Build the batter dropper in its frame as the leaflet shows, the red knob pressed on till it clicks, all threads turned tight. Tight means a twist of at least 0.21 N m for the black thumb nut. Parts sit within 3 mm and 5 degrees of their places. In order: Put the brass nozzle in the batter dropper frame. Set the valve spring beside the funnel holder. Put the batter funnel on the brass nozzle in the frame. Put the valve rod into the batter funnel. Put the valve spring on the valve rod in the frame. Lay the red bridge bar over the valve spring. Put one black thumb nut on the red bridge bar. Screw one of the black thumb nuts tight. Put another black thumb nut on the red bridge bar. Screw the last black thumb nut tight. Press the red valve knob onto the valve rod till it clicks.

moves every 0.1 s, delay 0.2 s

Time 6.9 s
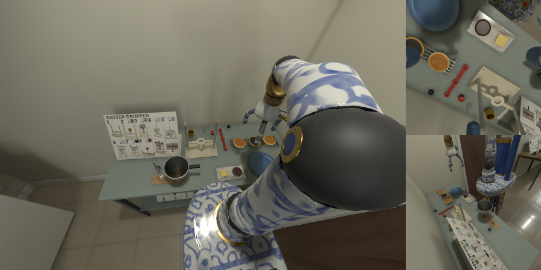C551 R554608344501600498401501484116t500433647i557533647m443533647e531529268

R460513538501504501500t500507500i490494500m510494500
R461514539501504501500t500508500i490494500m510494500
R463514539501504501500t500508500i490494500m510494500
R464515541501504501500t500508500i496498500m504498500
R464517541501503501500t500508500i496497500m504497500
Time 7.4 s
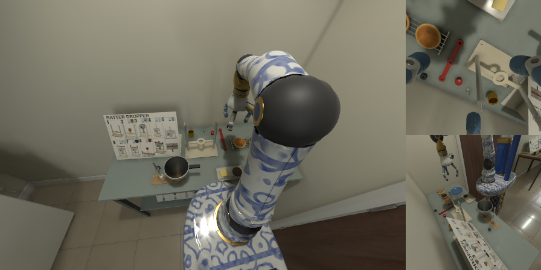C551 R533615365501600499400500491086t500444647i542524647m458524647e528531286

R465519541501503500500t500509500i497498500m503498500
R466522539501504500500t500503500i495497499m505497499
R466526537502504501500t500514497i480489494m520489494
R466530534502503501500t500504500i499500500m501500500
R466534530501502501500t500511498i492495498m508495498
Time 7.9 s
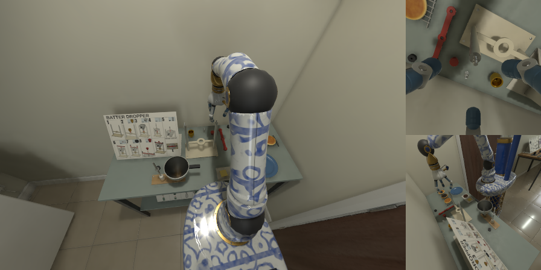C551 R514626387501600498400501498067t500455647i534520646m466520646e521539308

R467538526501502500500t500497501i509505502m491505502
R468540521501503500500t500497501
R469543517
R469544514501502501500
R470546512
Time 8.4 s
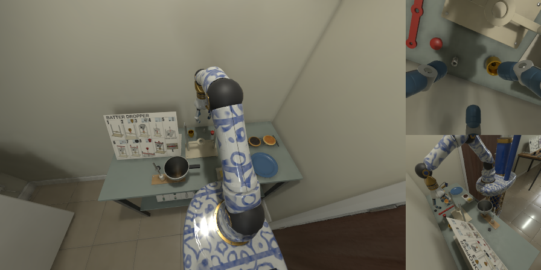C551 R496645401501600499400501502062t500460646i533519646m467519646e512554325

R471546510501501500500
R473545508501502500500
R477541505
R484532503
R491522502
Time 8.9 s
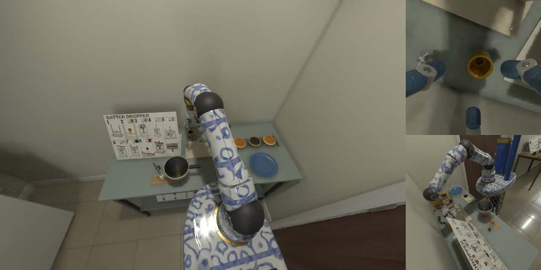C551 R480669406501600499400501505065t500459647i535520646m465520646e502570336

R496510501
R499502501
R500500500
hold
R501501500
R502506501
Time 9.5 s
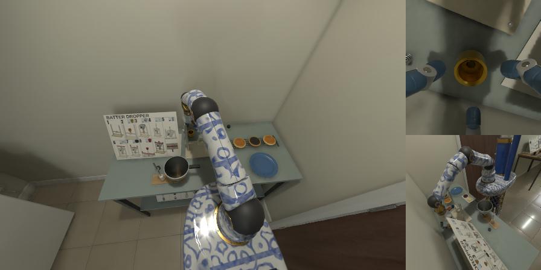C551 R477678407500600500400500505065t500459647i535520646m465520646e499577339

R502513502
R501518502
R501519501e496511503
R501518500
R500515500
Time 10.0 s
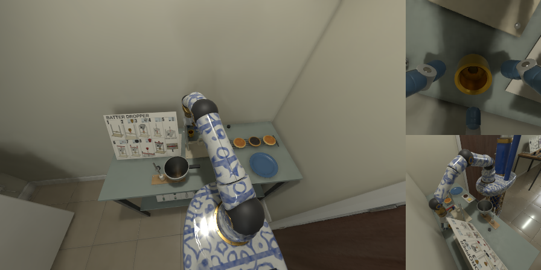C551 R477684408500600499400500505065t500459647i535520646m465520646e499580341

hold
R500502500
hold
hold
Rt500503500i498499500m502499500
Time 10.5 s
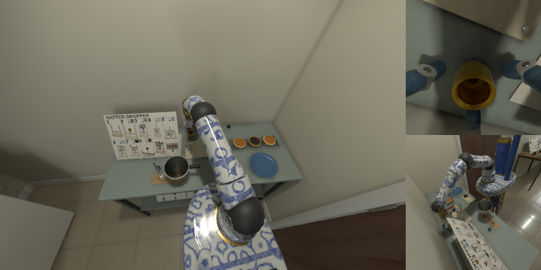C551 R477689408500600500400500505065t500459647i535520646m465520646e498584342

Rt500509500i493496500m507496500
Rt500512500i490494500m510494500
Rt500512500i490494500m510494500
Rt500505500i491495500m509495500
Rt500501500i496498500m504498500
Rt500505498i496498498m504498498
